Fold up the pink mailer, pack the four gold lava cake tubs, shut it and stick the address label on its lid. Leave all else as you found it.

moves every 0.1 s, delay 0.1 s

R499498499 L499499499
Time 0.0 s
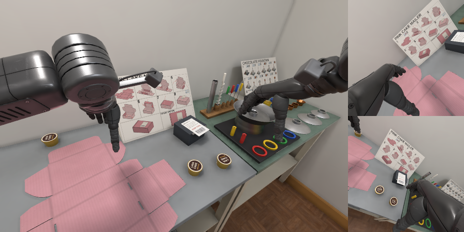C534 R559555332500600500459500591096t515488623i521606624m504606625r487607622l472604602e627552282 L465566327500600500542500409096t515512623i521394624m504394625r487393622l472396602e408533264 E476526

B497498506
B488492520
R500499498 B477483539
L503497496 B467475554
B463472560
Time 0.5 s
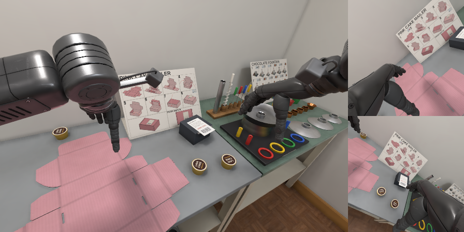C534 R560555331500600499459501591096t515488623i521606624m504606625r487607622l472604602e628552280 L466566327501600499542499409096t515512623i521394624m504394625r487393622l472396602e409533267 E476526

B464473559
B469477552
B478484537
B490492518
hold
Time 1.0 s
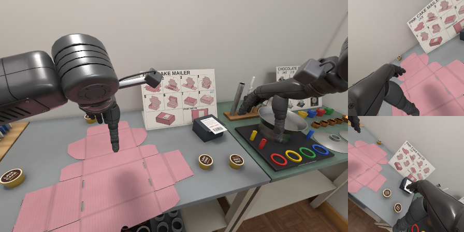C534 R559555332500600500459500591096t515488623i521606624m504606625r487607622l472604602e626552282 L464566328500600500542500409096t515512623i521394624m504394625r487393622l472396602e406533266 E476526

hold
hold
L501498498
hold
hold
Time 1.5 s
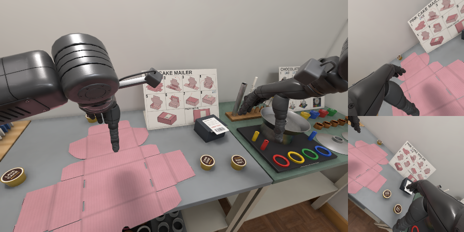C534 R559555332500600500459500591096t515488623i521606624m504606625r487607622l472604602e627552282 L465566327500600500542500409096t515512623i521394624m504394625r487393622l472396602e408533264 E476526

hold
hold
hold
hold
E507504
E529518
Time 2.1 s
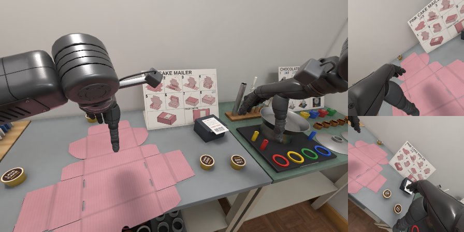C534 R559555332500600500459500591096t515488623i521606624m504606625r487607622l472604602e627552282 L465566327500600500542500409096t515512623i521394624m504394625r487393622l472396602e408533264 E476526

E557536
E578549
E577549
E554534
hold
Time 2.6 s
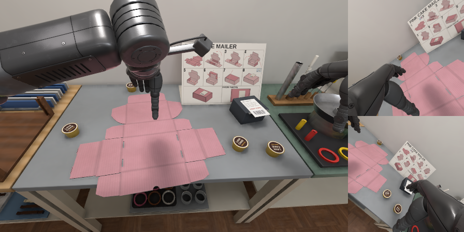C544 R585551315500600500484500599096t515488623i521606624m504606625r487607622l472604602e637548249 L492562335500600500516500401096t515512623i521394624m504394625r487393622l472396602e421529289 E491535

hold
hold
hold
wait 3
Ri499500500m500493500r500499500
Ri497500500m500467494r500480501l501492504
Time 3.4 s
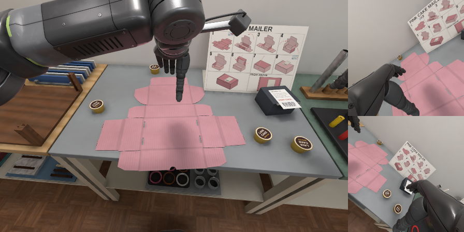C548 R593550307500600500494500600096t515488623i521606624m504606625r487607622l472604602e639547237 L503561337500600500506500400096t515512623i521394624m504394625r487393622l472396602e428528298 E497539

Ri495500500m501444473r501448487l503463506
Ri495500500m502448456r502436457l507439486
Rm501470459r502456447l507444457
Rm501491477r502484459l505471452
Rm501497493r501498485l501495470
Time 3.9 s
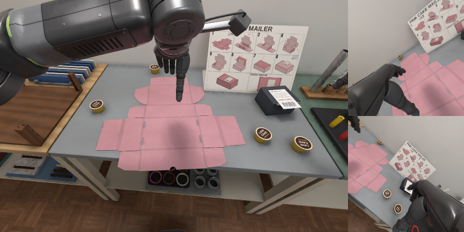C548 R593550307500600500494500600072t515488623i515605624m506545582r489540577l480539579e639547237 L503561337500600500506500400096t515512623i521394624m504394625r487393622l472396602e428528298 E497539

Rm501499495r500500498l500501492
Rr500500498l500500498
Rr500500498
Rr500500498 Li499500500m500508500r500502501
Rr500500498l500501499 Li497500500m500530494r500525500l501510505
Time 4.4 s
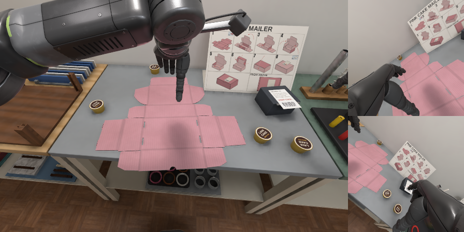C548 R593550307500600500494500600072t515488623i515605624m507543575r490540568l479538561e639547237 L503561337500600500507500400096t515512623i521394624m504394625r487393622l472396602e428528298 E497539

Li495500500m501553474r501555484l504540505
Li495500500m502552453r502561458l507563484
Lm502532456r502540445l506553458
Lr501514460l503526456
Ll501504471
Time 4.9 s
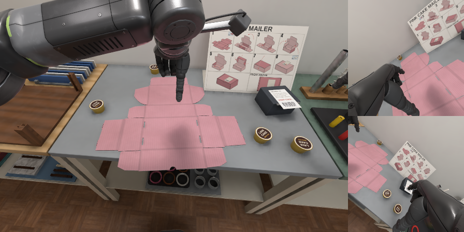C548 R593550307500600500494500600072t515488623i515605624m507543575r490540566l478539560e639547237 L503561337500600500507500400072t515512623i515395624m506455579r489460576l478461579e428528298 E497539

Lr501500496
hold
L500503496t500497501i500509502l500500498
L504519485501502500500t500491502i500514502
L509535473502505500500t500489501i500516497
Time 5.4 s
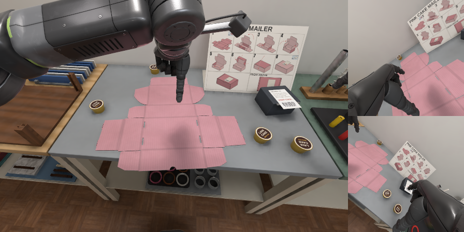C548 R593550307500600500494500600072t515488623i515605624m507543575r490540566l478539560e639547237 L504562336500600500506500400068t515511623i515399625m506456575r490460567l479461560e428528298 E497539

L511544466503506500500t500488500i500512493
L512545466503506500500t500491498i500511486
L512545466503505499500t500491493i501511485e509519505
L512545466502505499500t500488486i501509490
L511545466502505500500t500489484i500503495
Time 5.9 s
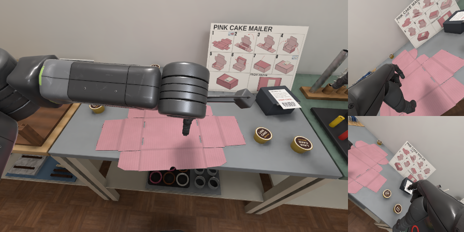C548 R593550307500600500494500600072t515488623i515605624m507543575r490540566l478539560e639547237 L510584320500600505497505400039t516493621i516422610m506456575r490460567l478461560e429538300 E497539

L511545467502506500500t500490488i500501499
L509543472503505500500t500494498i501507498m500500498r500500498l500500499
L507541478502504500500t500500499i500501500m500500499r500500499e515522503
L504538487t500497498i500502499e511520501
L502535493t500500498i499497501m500500501l501500500e508520500
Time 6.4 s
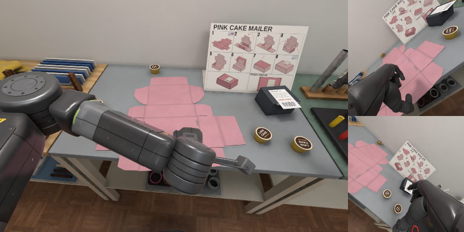C548 R593550307500600500494500600072t515488623i515605624m507543575r490540566l478539560e639546236 L515606307501600509489509401026t516482608i517427607m506456574r491460565l478461559e436550303 E497539

L500533498e504520499
L499530499e502516500
L499518501i500499500e501510500
L499506500
hold
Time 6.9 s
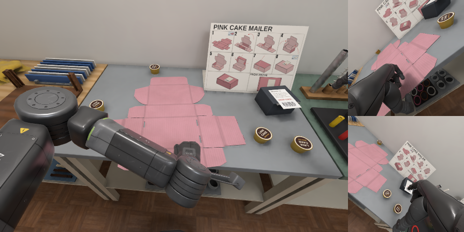C548 R593550307500600500494500600072t515488623i515605624m507543575r490540566l478539560e639546236 L515620306501600508489508401026t516482607i516425608m506456574r491460566l479461559e438558302 E497539

hold
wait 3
R497497499 L499498499
hold
hold
hold
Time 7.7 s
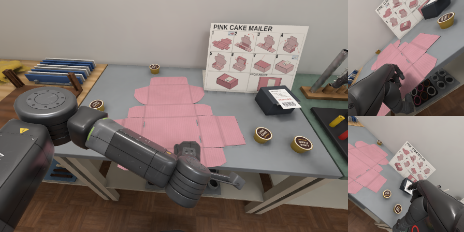C548 R593550307500600500494500600072t515488623i515605624m507543575r490540566l478539560e639545235 L515620306501600508489508401026t516482607i516425608m506456574r491460566l479461559e438558302 E497539

hold
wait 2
R499500500500499500500
R498503503499497501500
R498507507498495503500
R497511511498492504500e500517511
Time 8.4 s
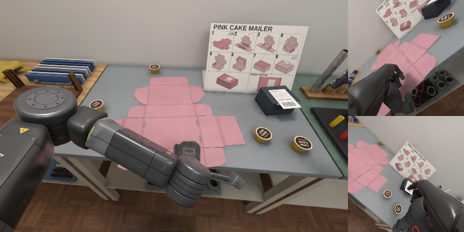C548 R592550308499600499492501600072t515488623i515605624m507543575r490540566l478539560e639546236 L515620306501600508489508401026t516482607i516425608m506456574r491460566l479461559e438558302 E497539

R494516515498488506500e498524517
R490521520497485507500e496526523
R486525524497482507500e494527526
R480527528498480507500e492528529
R474530530499477507500e489526532
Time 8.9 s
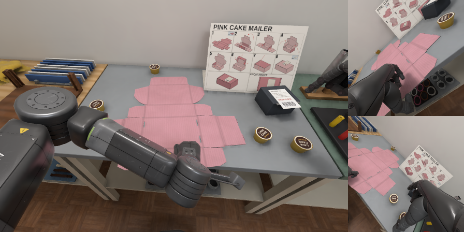C548 R589560316490599493470504595072t515488623i515605624m507543575r490540566l478539560e637556245 L515620306501600508489508401026t516482607i516425608m506456574r491460566l479461559e438558302 E497539

R466533532500475507500e486524535
R460533533501474506500e482522538
R453533532502473505500e478519541
R447533530504472503500e475515542
R443532528505472502500e473510542
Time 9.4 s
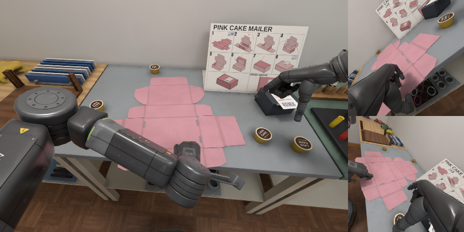C548 R571577332484598486433500574072t515488623i515605624m507543575r490540566l478539560e629569264 L515620306501600508489508401026t516482607i516425608m506456574r491460566l479461559e438558302 E497539

R442529524506473500500e471505541
R442527521507474499500e470501539
R446524517508476498500e470497535 L499498499
R451522513508478497500e471495531
R457518510508480496500e473493527
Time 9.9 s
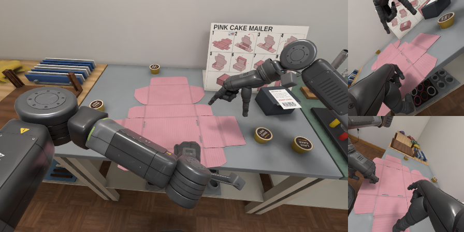C548 R543592343490599489406495535072t515488623i515605624m507543575r490540566l478539560e614571284 L515620306501600508489508401026t516482607i516425608m506456574r491460566l479461559e438558302 E497539

R463516508507483496500e475492524
R470513507506486496500e479492519
R478510505505489497500e483494514
R485505502504493498500e489496509
R492502500502496499500e494498504
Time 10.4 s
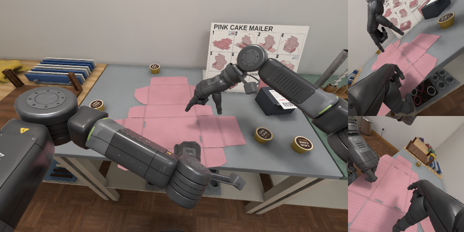C548 R527600348499600498400499506072t515488623i515605624m507543575r490540566l478539560e602567294 L516620306501600508489508401026t516482607i516425608m506456574r491460566l479461559e439558302 E497539

hold
hold
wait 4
R500499499 L499499499
hold
hold
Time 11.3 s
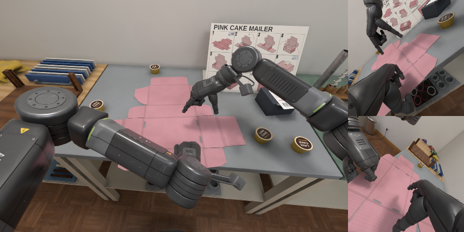C548 R525601349500600500400500503072t515488623i515605624m507543575r490540566l478539560e601566296 L515620306501600508489508401026t516482607i516425608m506456574r491460566l479461559e439558302 E497539

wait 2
R499514499
R499530499
R500541499
R500538499
R499524499
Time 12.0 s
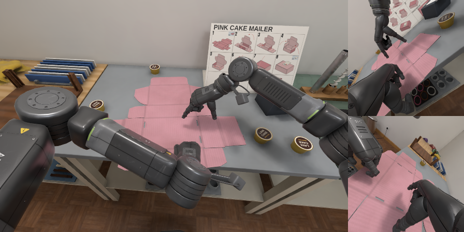C548 R525611349500600499400500503072t515488623i515605624m507543575r490540566l478539560e600571294 L515620306501600508489508401026t516482607i516425608m506456574r491460566l479461559e439558302 E497539

R498508499
R499499499
hold
hold
hold
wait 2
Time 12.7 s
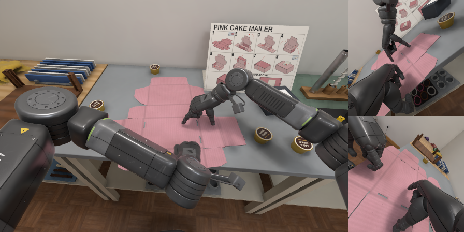C548 R525617349500600500400500503072t515488623i515605624m507543575r490540566l478539560e600574294 L515620306501600508489508401026t516482607i516425608m506456574r491460566l479461559e439558302 E497539

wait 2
R499500499
R499502499
R499504499
R499504499
R499504499
R499504499
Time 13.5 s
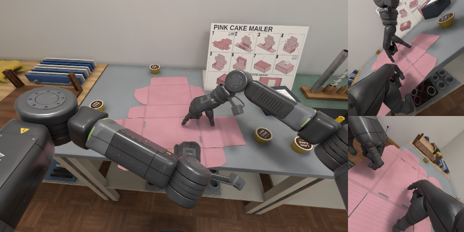C548 R525619348500600500400500503072t515488623i515605624m507543575r490540566l478539560e600575293 L515620306501600508489508401026t516482607i516425608m506456574r491460566l479461559e439558302 E497539

R499504499
R499504499
R498504499
R495504499
R491505499
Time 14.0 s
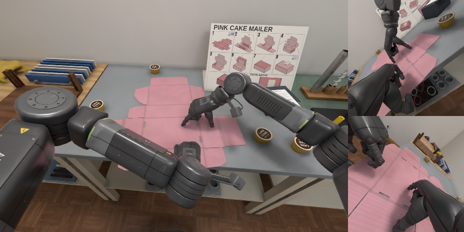C548 R525621349500600500400500503073t515486623i515605624m507543575r490540566l478539560e600576293 L515620306501600508489508401026t516482607i516425608m506456574r491460566l479461559e439558302 E497539

R489504499
R489504498500500499500t500504502
R489504498
R491504497t501506502i501502499
Rt500506502
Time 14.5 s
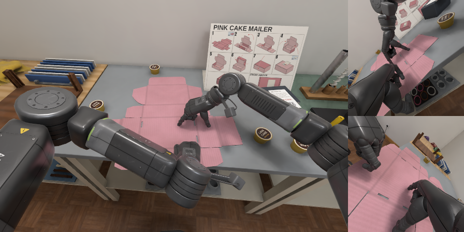C548 R520621349499600500400499503075t515484622i515605624m507543575r490540566l478539560e597576295 L515620306501600508489508401026t516482607i516425608m506456574r491460566l479461559e438558302 E497539

Rt500507502
hold
Rt501508503
Ri502499500
R499504498t501508503i502497501
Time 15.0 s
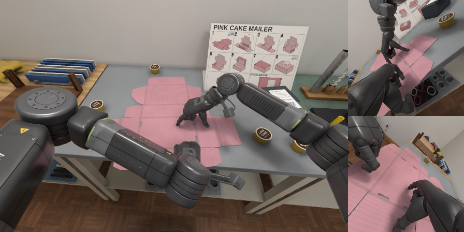C548 R520621349500600500400500503074t515486622i515606623m507543575r490540566l478539560e597576295 L515620306501600508489508401026t516482607i516425608m506456574r491460566l479461559e438558302 E497539

R499507498i502495502
R499510498t501509502i501493502
R499513498t501510502i501491503
R499515497i501489503
R499517497t501512503i501488504
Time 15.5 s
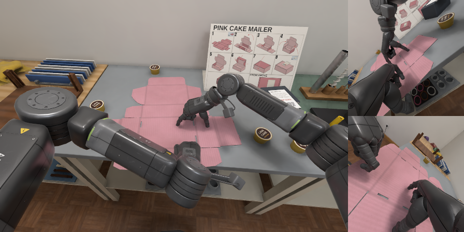C548 R520622350499600501400499503075t515485622i516606623m507543575r490540566l478539560e596577296 L515620306501600509488509401026t516482607i516425608m506456574r491460566l479461559e438559303 E497539

R499518497t500512503i501486504
Ri501486504
Rt500513504
R500519498t500514504
Rt501516504i501487503
Rt501517505
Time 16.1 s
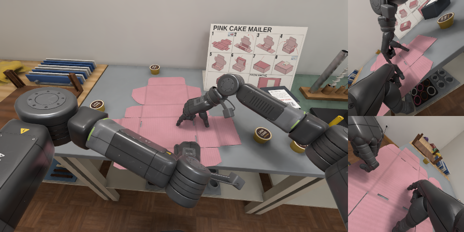C548 R519622350498600501400498503075t515483621i515604624m507543575r490540566l478539560e596577296 L515620307501600509489509401026t516482607i516425608m506456574r491460566l479461559e438559303 E497539

Rt501518505
Rt501519505
Rt501520505
hold
Rt501521505
Rt501521505
Rt501522505
Rt501523505
hold
Rt501524505
hold
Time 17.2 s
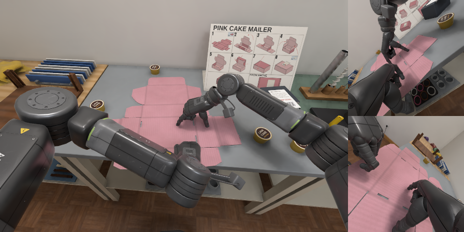C548 R519622350499600501400499503074t515485622i515605624m507543575r490540566l478539560e596577296 L515620307501600509489509401026t516482607i516425608m506456574r491460566l479461559e438559303 E497539

Rt500523505
Rt500522505
hold
Rt500521505
hold
hold
Rt500521505
hold
hold
hold
hold
Rt499521505
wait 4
L500505503
L501510505500501499500
L501513506
L500511507
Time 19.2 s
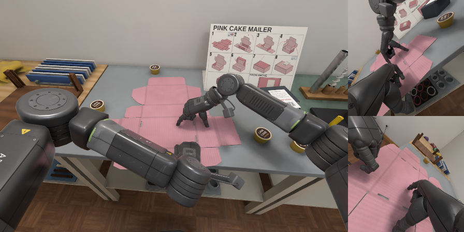C548 R519622350499600501400499503074t515485622i515605624m507543575r490540566l478539560e596577296 L516622307501600509488509401026t516482607i516425608m506456574r491460566l479461559e438560303 E497539

L500507508
L500503510
L499500511
L499500510
L499500507
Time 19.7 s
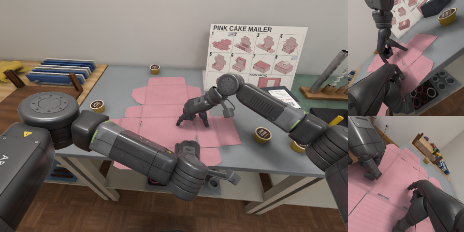C548 R519622350499600501400499503074t515485622i515605624m507543575r490540566l478539560e596577296 L516625311501600509488509401026t516482607i516425608m506456574r491460566l479461559e437561303 E497539

Lt500498499
Rt500521505
Lt500497498
Lt500496498
hold
L499500506t501496498
Lt501496498
Rt501521505 L499499507t501495498
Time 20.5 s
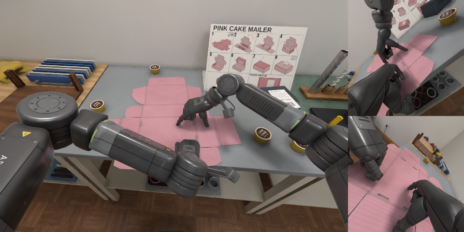C548 R520622350499600501400499503074t514485622i515605624m507543575r490540566l478539560e596577296 L516625312501600508487508401028t516483607i516425608m506456574r491460566l479461559e437561303 E497539

R500519498
L499498507
Lt500495497
R500520498t502521505i502487503 L499495508501499500500
Rt503521505 L499491508503499500500t499494497
Rt504521505i503486503 L499485509504500499500t498495497e500488501
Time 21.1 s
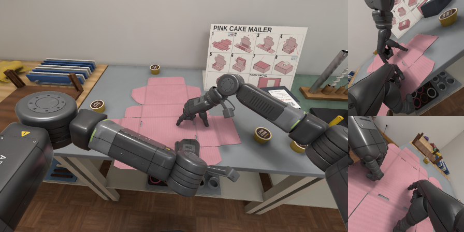C548 R519622350499600502400499504074t512485622i514605624m507543575r490540566l478539560e596577296 L516624312501600509487509401027t518483607i516425608m506456574r491460566l479461559e437561303 E497539

Rt505521505i503486504 L499482511504500499500
Ri504486504 L499480514504499499500t499494496
Rt506520505 L498479517505499499500
L498479520506499499500
Rt508519505 L498480523506499499500t498494496
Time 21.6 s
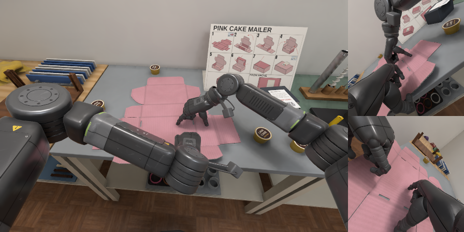C548 R520622351499600502400499504073t511486622i514605623m507543575r490540566l478539560e596577296 L516616315502599515487515402026t518482607i516425608m506456574r491460566l479461559e436556304 E497539

R500521496t509519505 L498491516503499500500
Rt509518505 L499506502499499500500t499497498e502500500
Rt510518505i505486504 L499511489497499501500
L499506484t499501500
Rt510518505 L489501485498500500500t499503501
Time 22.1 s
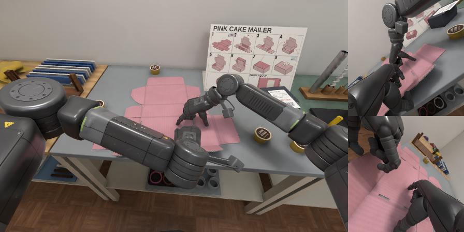C548 R519622351499600502400499504074t512486622i515605624m507543575r490540566l478539560e596577296 L516612316502598518488518402021t517477604i516425608m506456574r491460566l479461559e436553304 E497539

L473502489t500504503
Rt509519505 L459506493t500504502e462499494
L456508494e459498491
Rt509519505 L456508495e458498489
Rt510519505 L457507495e457499486
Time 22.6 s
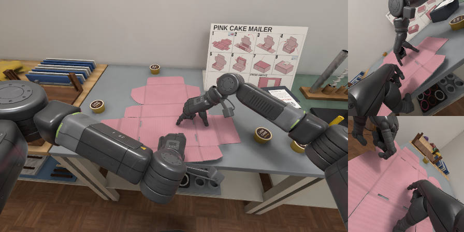C548 R519621351499600502400499503073t514486622i516605624m507543575r490540566l478539560e596577296 L503614310503599516488516402025t516481606i516425608m506456574r491460566l479461559e424554301 E497539

L468506497
L484502499
Ri503487503
hold
Rt510520505i502487503
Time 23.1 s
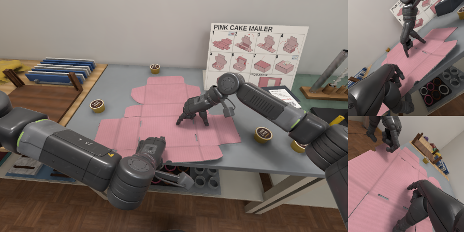C548 R520621350498600502400498503074t514485622i516605624m507543575r490540566l478539560e597577296 L490616308503599516488516402026t516481606i516425608m506456574r491460566l479461559e412553296 E497539

hold
hold
R501520494t511520505 L500500502
L500501502
hold
hold
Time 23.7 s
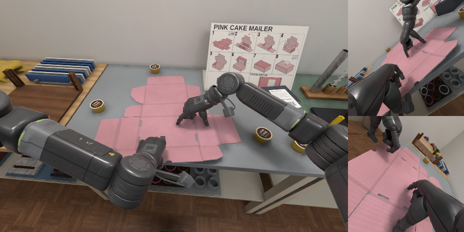C548 R520621350499600502400499503073t514486622i515605624m507543575r490540566l478539560e596577296 L491616309502599516488516402026t516481606i516425608m506456574r491460566l479461559e412553296 E497539

hold
hold
Rt511520505
L499500501
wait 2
Rt512521505 L500509501500499500500
L501517503500498501500
L500516510
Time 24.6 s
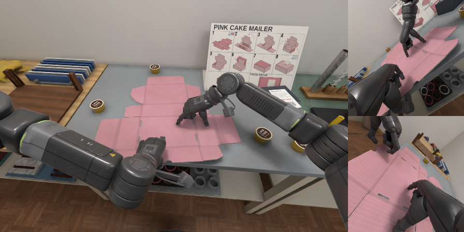C548 R520621350499600502400499503073t514486622i515605624m507543575r490540566l478539560e596577296 L490618309502599516489516402026t516481606i516425608m506456574r491460566l479461559e412554296 E497539

L499506519e498498499
L498494522e494489498
L499485522e494484498
Ri502486504 L499480523t501500500e493482498
L499480525
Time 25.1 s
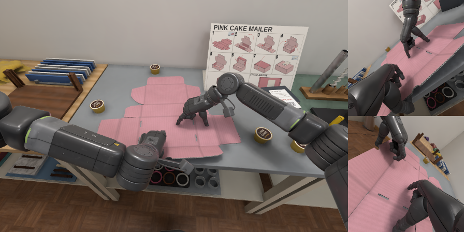C548 R520621351499600502400499503073t515486622i515605624m507543575r490540566l478539560e596577296 L490618318501599516489516402027t516482606i516425608m506456574r491460566l479461559e411554296 E497539

Rt512521505 L498483527
L498487530
L498493532499500500500
Rt512521505 L498499533t499498499
L498506533499500500500t499497499e502500501
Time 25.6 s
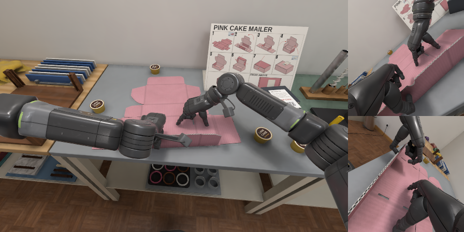C548 R520621351499600502400499503073t515486622i515605624m507543575r490540566l478539560e596577296 L489612331501599515489515402028t517483607i516425608m506456574r491460566l479461559e409548295 E497539

Rt512522505 L498510531499500500500e504502502
L499508521
L497503507t499497499
L491496488t499497499
L484493473t498497499
